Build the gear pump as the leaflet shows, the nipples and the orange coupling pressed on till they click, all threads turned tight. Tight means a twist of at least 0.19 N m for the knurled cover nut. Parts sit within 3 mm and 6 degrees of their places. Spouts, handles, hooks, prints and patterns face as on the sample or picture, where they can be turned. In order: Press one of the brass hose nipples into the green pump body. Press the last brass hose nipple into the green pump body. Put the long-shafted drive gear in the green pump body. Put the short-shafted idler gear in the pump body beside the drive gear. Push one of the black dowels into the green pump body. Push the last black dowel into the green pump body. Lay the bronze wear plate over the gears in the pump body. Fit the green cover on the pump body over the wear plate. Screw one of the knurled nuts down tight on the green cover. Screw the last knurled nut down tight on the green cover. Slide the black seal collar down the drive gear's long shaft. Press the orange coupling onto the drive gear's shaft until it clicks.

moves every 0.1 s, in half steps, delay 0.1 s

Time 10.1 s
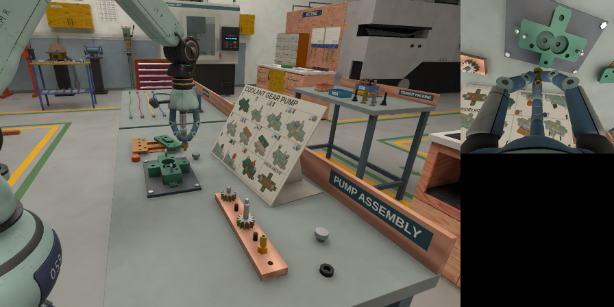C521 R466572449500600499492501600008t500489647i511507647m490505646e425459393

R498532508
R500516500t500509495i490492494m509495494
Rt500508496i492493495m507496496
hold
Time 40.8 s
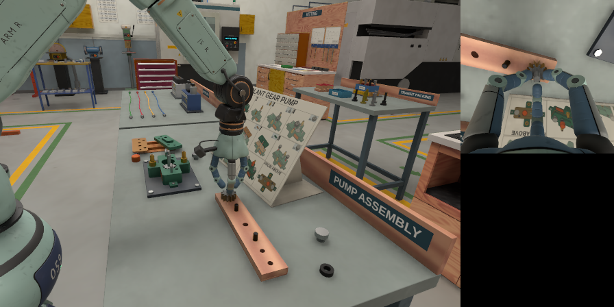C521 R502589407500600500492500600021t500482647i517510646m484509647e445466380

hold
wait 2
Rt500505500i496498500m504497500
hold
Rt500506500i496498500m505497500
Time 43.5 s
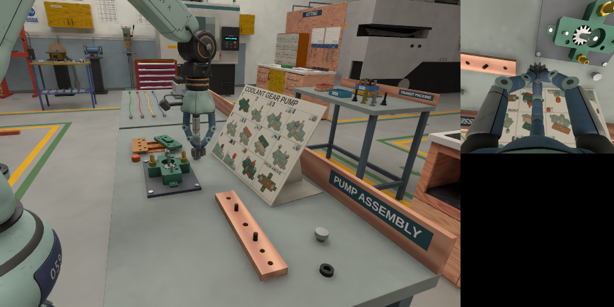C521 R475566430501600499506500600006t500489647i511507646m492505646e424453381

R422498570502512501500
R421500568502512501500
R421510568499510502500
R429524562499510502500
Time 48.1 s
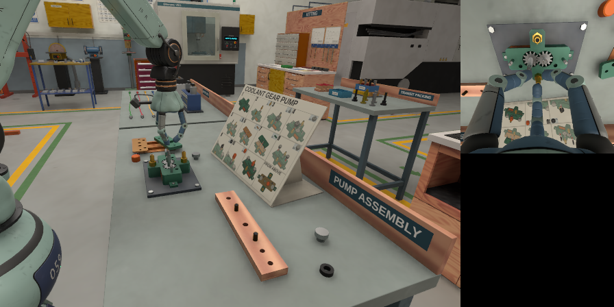C521 R458568443500600501519499598020t500482647i516509646m484509646e420453384

R566502414500488500500
R569504412498488499500
R568504414498488499500
R568504414498488499500
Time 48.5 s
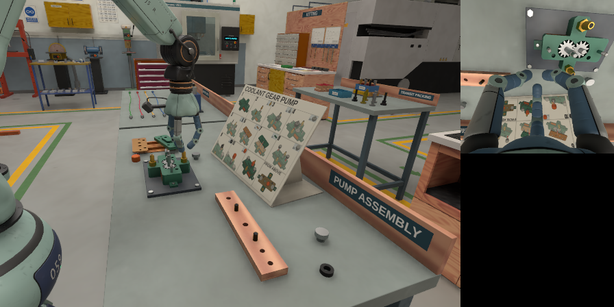C521 R472569424500600501510499600020t500482647i515509646m484509646e423452377

R568504414500488500500
R569504412500488500500
R569504412499490498500
R568504414499490498500
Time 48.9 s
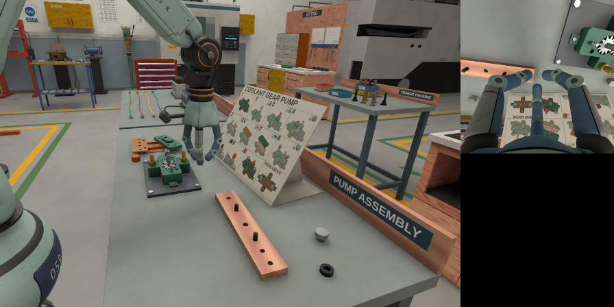C521 R485570407499600501502499600020t500482647i515509646m484509646e427452373

R566504414498488499500
R568504414498488499500
R568504414499488498500
R566506414499488498500
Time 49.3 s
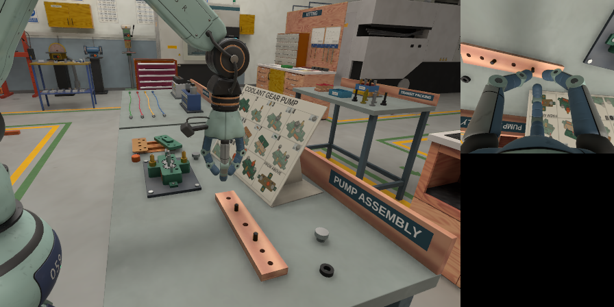C521 R500570388500600501493499600020t500482647i515509646m484509646e434455368

R566520415500488500500
R558538426500490500500
R543562448498494499500
R524574470499496498500
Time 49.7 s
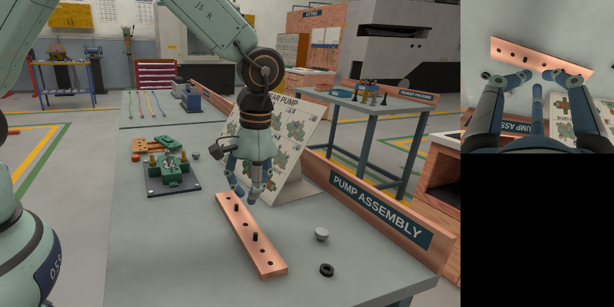C521 R515576369499600501484499599020t500482647i515509646m484509646e447463362

R510566488
R503542497
R499518502
R498506501
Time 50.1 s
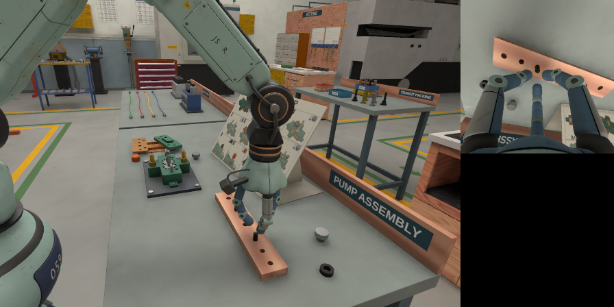C521 R517588366500600501483499599020t500482647i515509646m484509646e452468362

hold
hold
hold
R499510498
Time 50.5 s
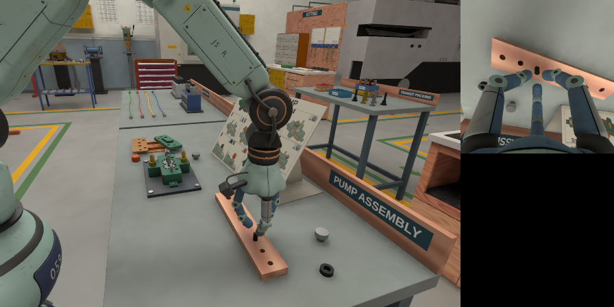C521 R517588366500600500483500599020t500482647i515509646m484509646e452468362

R495520496
R494526498
R498524499
R500514500
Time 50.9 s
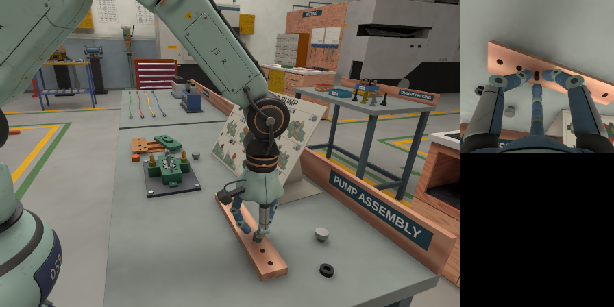C521 R516593366500600500483500599020t500482647i515509646m484509646e453469362

hold
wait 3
Rt500506500i496498500m504498500
hold
Rt500506500i496497500m504498500
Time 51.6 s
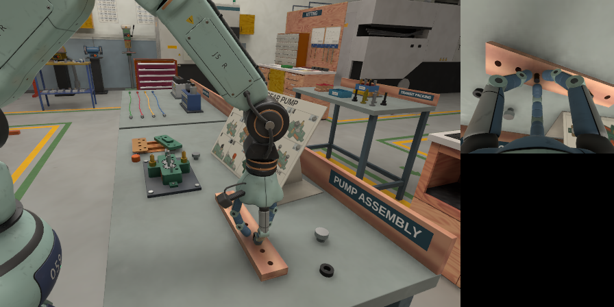C521 R516594366500600500483500599019t500482647i515509647m485509647e454470362

Rt500506500i496497500m504497500
Rt500506500i496497500m504497500
Rt500506500i496498500m504497500
Rt500504498i497498498m503498498
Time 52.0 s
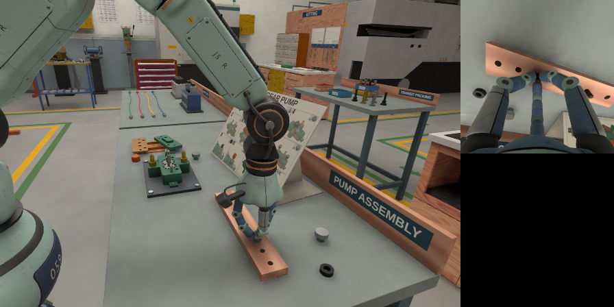C521 R516594366500600500483500599007t500490648i511506647m489506647e454470362

R500502500t500508495i490495494m510495494
Rt500513492i485491490m515491490
Rt500514492i484490489m517490489
hold
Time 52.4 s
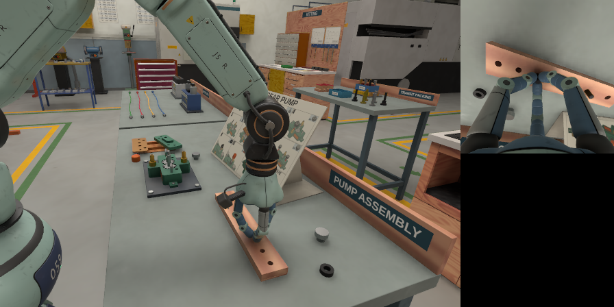C521 R516594366500600500483500599005t500491647i509505646m490506646e454470362

Ri484491490m516491490
hold
hold
R500486500
R499468502
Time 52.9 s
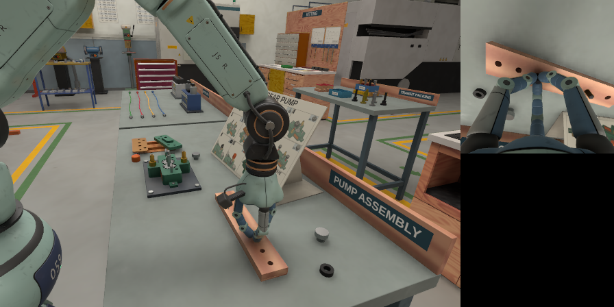C521 R516594366500600500483500599004t500491647i509505646m491506646e454469362

R496442505
R490422512500498500500
R474416530500494500500
R457426552499492502500
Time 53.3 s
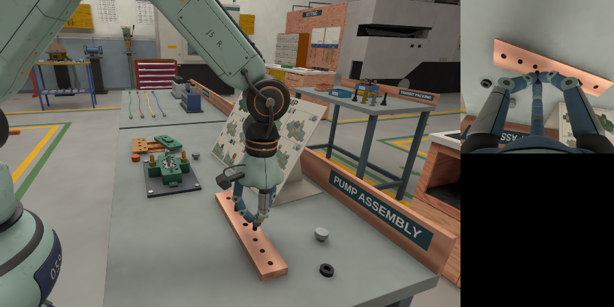C521 R515580368501600500482500598004t500492647i509505646m491506646e445461363

R445452571499490502500
R439480584500488500500
R436494587500488500500
R433498588499488502500
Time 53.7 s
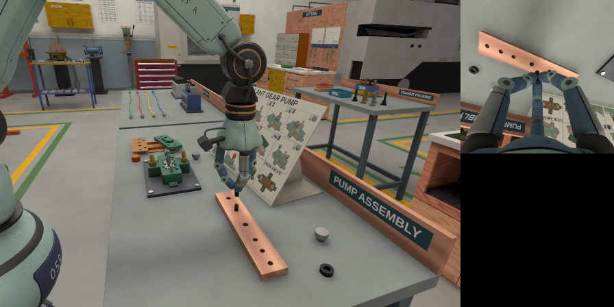C521 R504571381501600500475500597004t500492647i509505646m491506646e436456366

R434500586501488502500
R433500588502488501500
R434500586502488501500
R432500586502488501500
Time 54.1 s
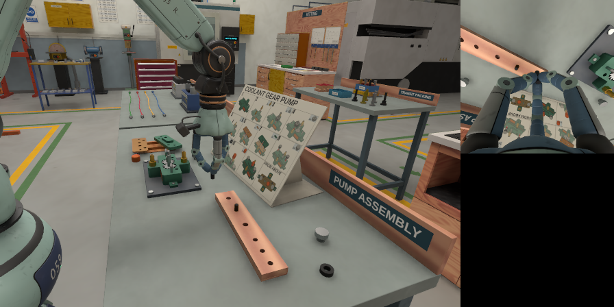C521 R488571403501600500465500594004t500492647i509505646m491506646e427453373

R434500586500488500500
R434500586499488502500
R433500588501488502500
R436502585502488501500
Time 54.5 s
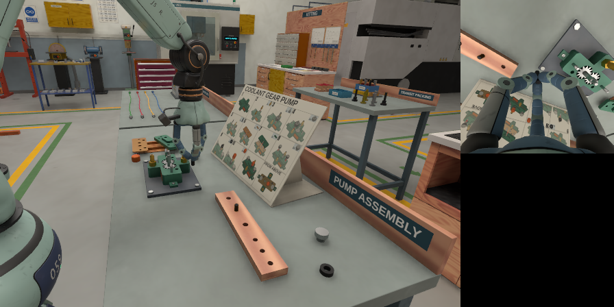C521 R473571422500600499457501590004t500492647i509505646m491506646e423452379

R444520573502490501500
R455538557502492501500
R475542534
R492532512
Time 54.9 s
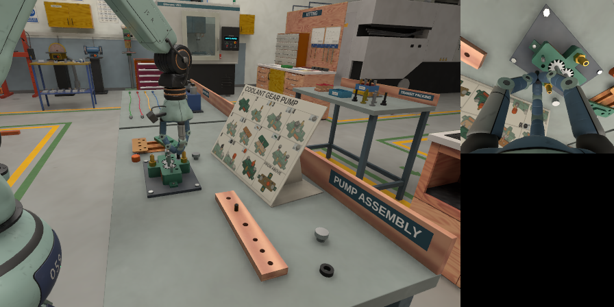C521 R463575436501600500451500587004t500492647i509505646m491506646e422454385

R499518502
R500506500500498500500
R500500500
hold
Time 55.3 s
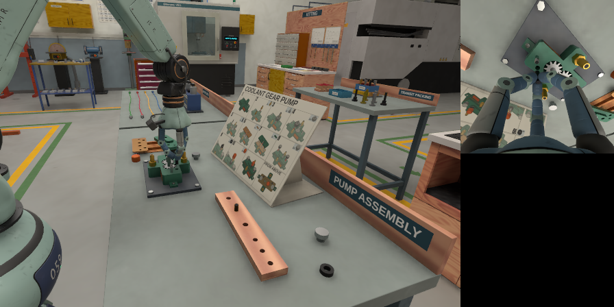C521 R462580438500600500450500587004t500492647i509505646m491506646e424456388

hold
R500502500
R500506500501500502500
R499510498
R499510498
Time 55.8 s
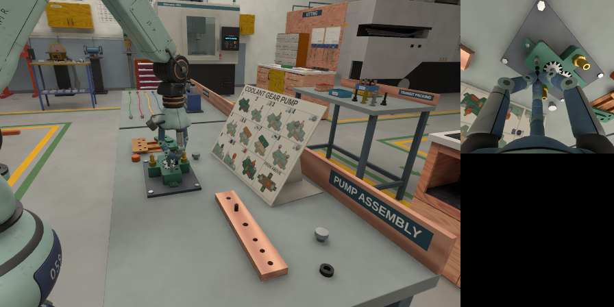C521 R462581438500600501450499587004t500492647i509505646m491506646e425456388

R498510499
R500510500502500501500
R500510500
R500510500
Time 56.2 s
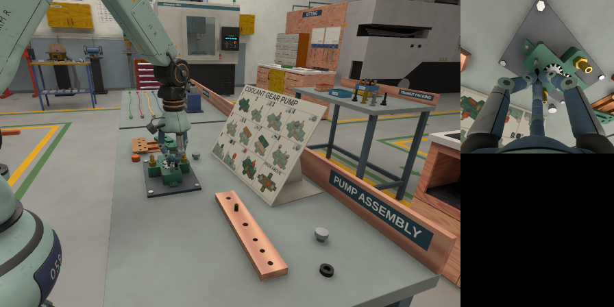C521 R461583437499600501450498587004t500492647i509505646m491506646e425457389

R500510500
R500512500
R500510500
R500514500
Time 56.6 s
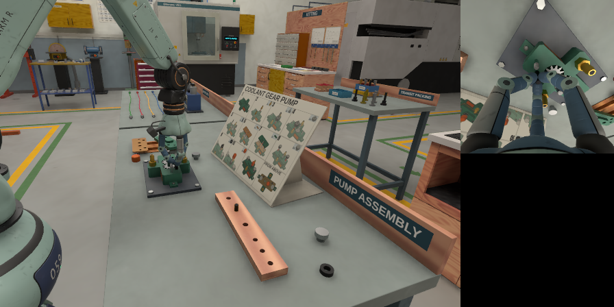C521 R461585437499600501450498587004t500492646i509505646m491506646e426458390

R500500500
hold
hold
hold
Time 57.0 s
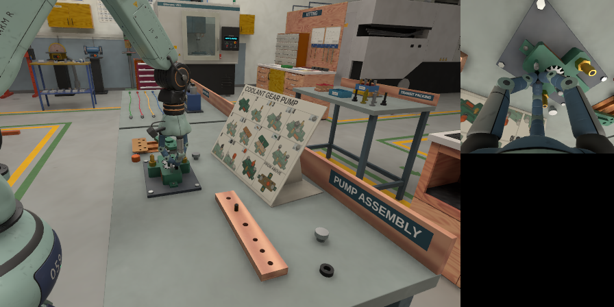C521 R461585437499600501450498587005t500492646i510506646m490506646e426458390

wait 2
Rt500509495i488494493m513493492
R501500498t500503499i496498498m504497498
Rt500499500i501500500m499500500
Rt500497500i503501500m497501500
Rt500496500i503502500m497502500
hold
Rt500498500i501501500
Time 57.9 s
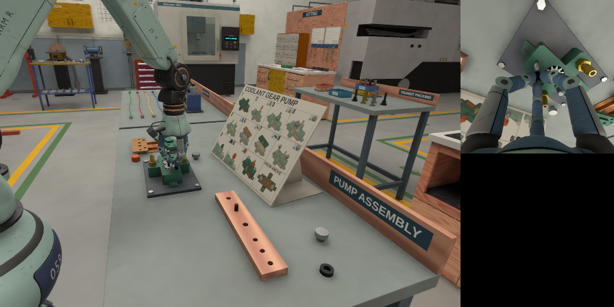C521 R461585437499600501450498587012t500488647i513508646m487508647e426458390

Rt500498500m500499500
Rt500498500m500499500
R500498500
R500496500
R500488500498500499500
R500482500
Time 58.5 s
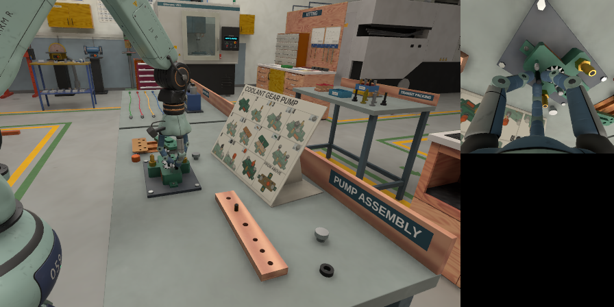C521 R461584437499600501450499587014t500485647i513508647m487507647e426457389

R500480500
R500482500
hold
hold
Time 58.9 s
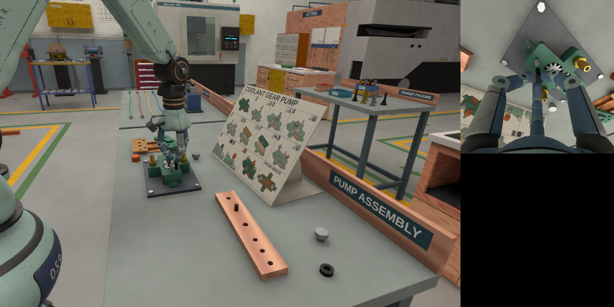C521 R461580437500600501450499587014t500485647i513508647m487507647e424456388

hold
Rt500505500i496497500m505498500
hold
Rt500505500i496497500m505497500
Rt500506500i495497500m505497500
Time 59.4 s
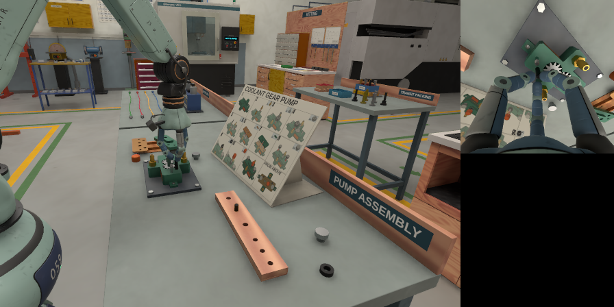C521 R461580437499600501450499587006t500489647i510506647m490506647e424456388

Rt500505500i495497500m505497500
Rt500505500m505497500
Rt500504498i496498498m504497498
Rt500506497i493496496m507496496
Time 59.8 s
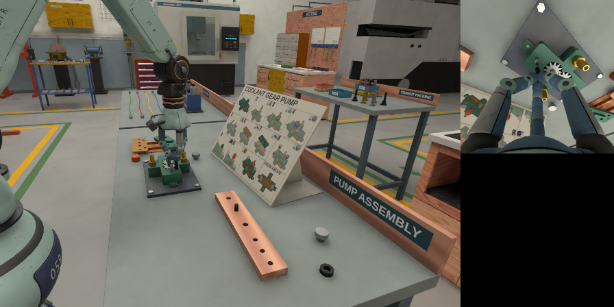C521 R461580437499600501450499587000t500493648i507504648m493504648e424456388

R502502501t500506497i494496497
R502506501i494496496m507496496
R500510500i494496497
R498512499
R500512500
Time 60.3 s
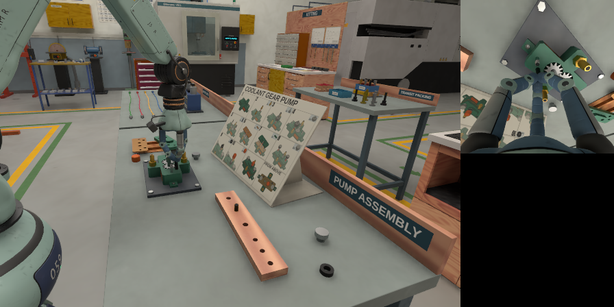C521 R462581437499600501450499587000t500493647i507504647m494504648e425457388

R500514500
R499518498498500499500
R499522498m506497497
R499524498i494497497
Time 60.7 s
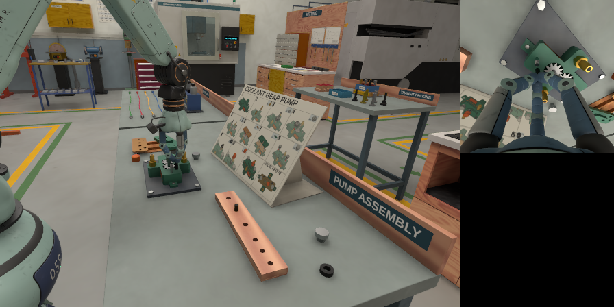C521 R461582437500600501450499587000t500493647i507504647m494504647e425457389

R501528498t500509495i490495494m510494494
R499530498t500512493i485492491m515492491
R499532496m515491491
R499534496t500512494
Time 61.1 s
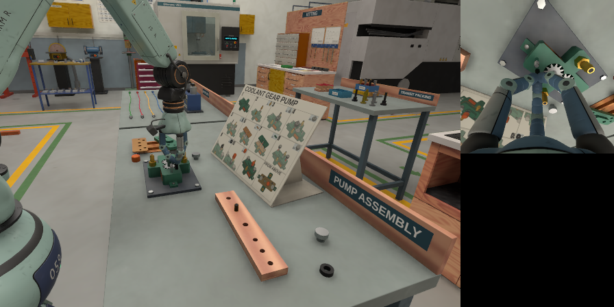C521 R461584438500600501450499587000t500494647i507503646m493503646e426458390

R499536496
R499532498m515492492
hold
R500502500
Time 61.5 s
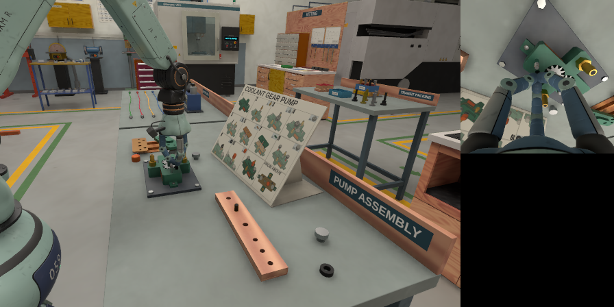C521 R461585438500600501450499587000t500494647i507503646m493503646e426458390

hold
R502504501500500500500
hold
hold
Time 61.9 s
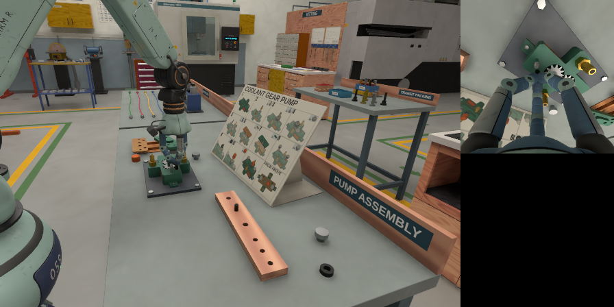C521 R462584438500600501450499587000t500494647i506504647m494504647e426458390

hold
R498502499t500510494i488493492m512492492
R498498499t500501497i496497496m504497496
Rt500492499i505503499m495503499
Rt500489500i508505500m491505500
hold
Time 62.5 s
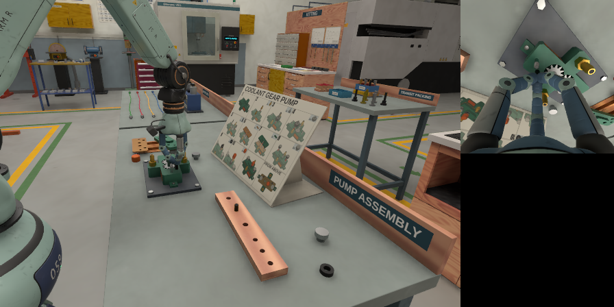C521 R461584437500600501450499587002t500490646i508504645m492504646e426458390

hold
hold
hold
hold
R500486500t500499500i501500500
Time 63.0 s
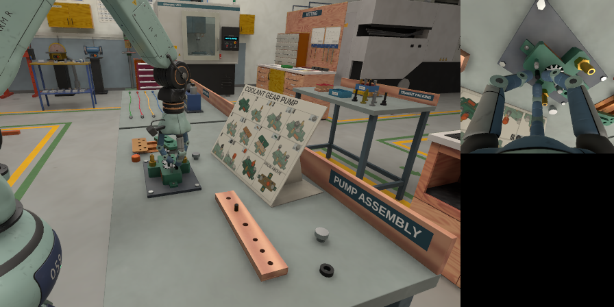C521 R461584437500600501450499587018t500483647i514509647m485509647e426457390

R500468500
R503442497500502500500
R512424489498508499500
R536442463498524499500
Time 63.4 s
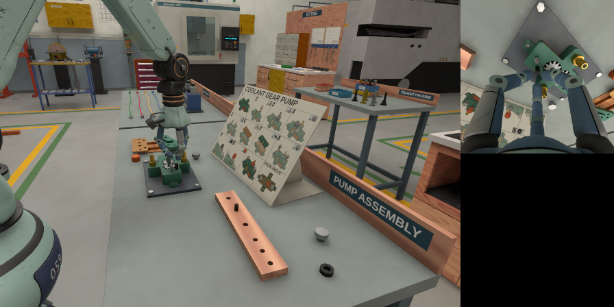C521 R462577437500600501451499587019t500482647i515509647m485509647e423455386

R563472438500542500500
R578494423499552502500
R580502422500552500500
R580506422500554500500
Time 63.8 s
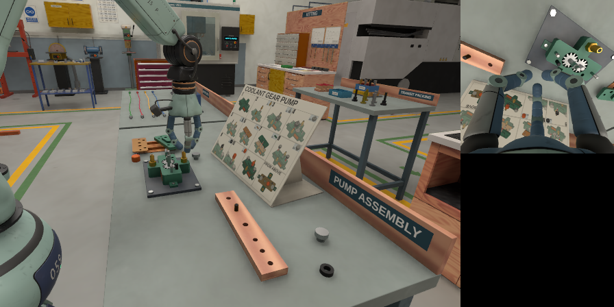C521 R476569423500600501481499598019t500482647i515509647m485509647e425452378

R578506423498552499500
R581506420498554499500
R578510423498552499500
R577524425498550499500
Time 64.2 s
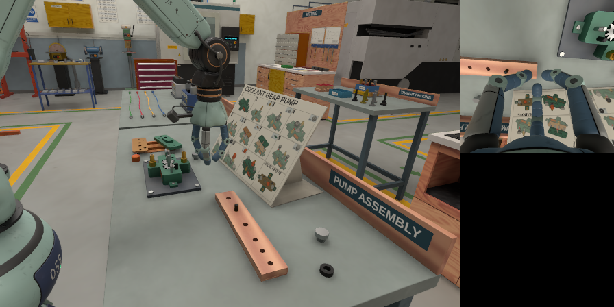C521 R493570406499600501520499598019t500482647i515509647m485509647e432455374

R570540434498546499500
R551562451499534498500
R529574473499520498500
R512562489
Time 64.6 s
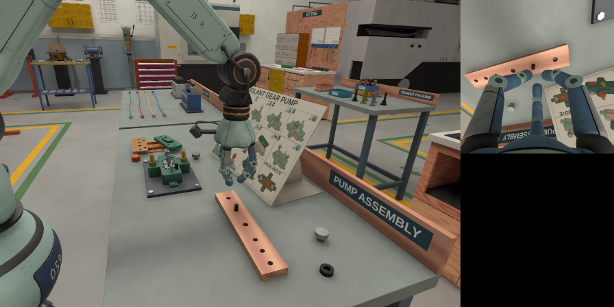C521 R505578394499600500547500588019t500482647i515509647m485509647e441461372

R503542497
R500520500
hold
hold
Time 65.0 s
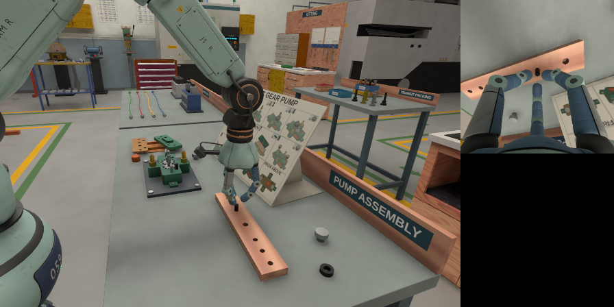C521 R507588393500600500550500587019t500482647i515509647m485509647e447465373

hold
hold
R500512500
R501522502
R501526502
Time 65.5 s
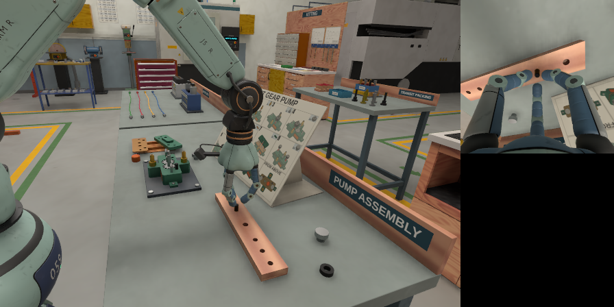C521 R507591393500600500550500587019t500482647i515509647m485509647e448466374

R502522501
R500514500
R500504500
hold
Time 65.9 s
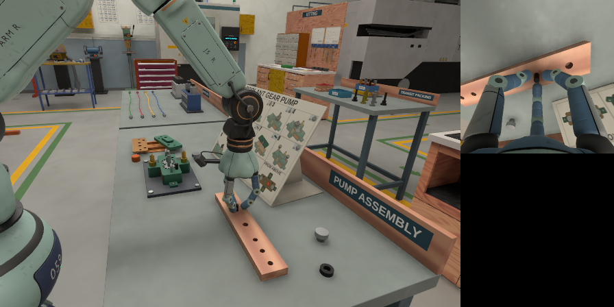C521 R507594393500600500550500587019t500482647i515509647m485509647e449468375

R500500500
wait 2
Rt500506500i496498500m505497500
hold
Rt500506500i496498500m505497500
Rt500506500i495497500m506497500
Rt500506500m505497500
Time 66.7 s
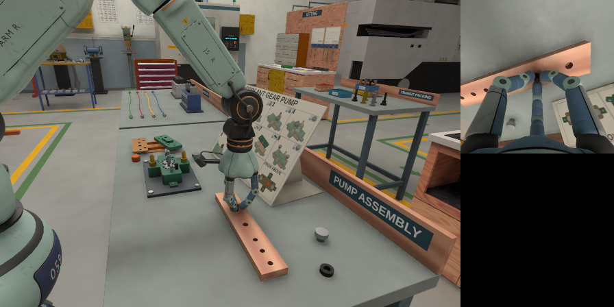C521 R507594393500600500550500587010t500487647i512507647m489506647e449468375

Rt500501499i495497500m501499499
Rt500505497i495497497m506496496
Rt500509495i489494493m512492492
Rt500513493i486492490m517490489
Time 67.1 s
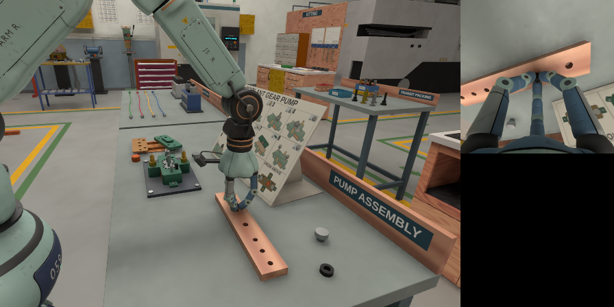C521 R507594393500600500550500587007t500488647i510506648m490506648e449468374

Rt500511495i489494493m513492492
hold
Rt500510495
hold
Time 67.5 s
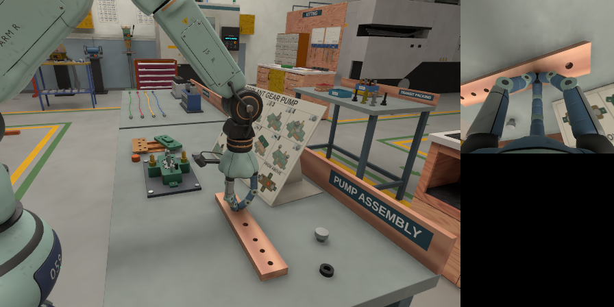C521 R507594393500600500550500587005t500490647i509505646m491505647e449468375

hold
R500488500
R500472500
R497446503500502500500
R491424510
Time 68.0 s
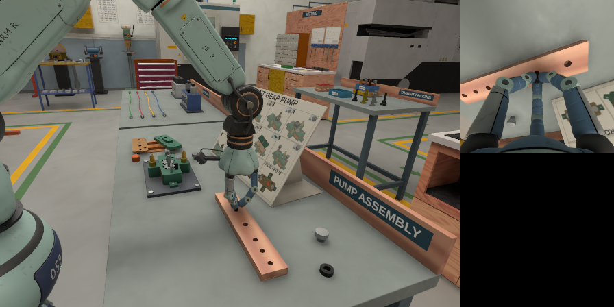C521 R507590393500600500550500587005t500490647i509505646m491505647e446465374

R477418527500504500500
R461426547500508500500i489493493m514492492
R447448565499510502500t500511494i488492492m514491491
R439474576499510502500t500512493i486492491m516490490
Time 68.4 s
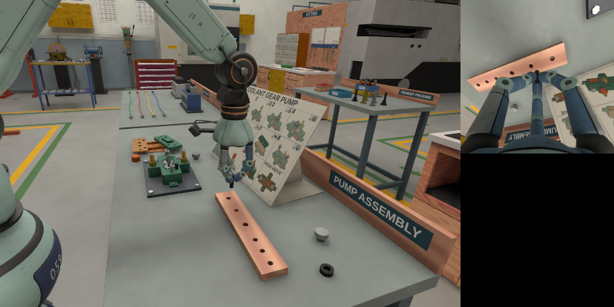C521 R501573401501600500554499584005t500490647i509505646m491505647e435457374

R435492583500512500500t500514493i485491490m517489489
R433498582502512501500
R431500581501512502500t500511494i487492492m515490490
R436500581500512500500t500513493i486491490m516490489
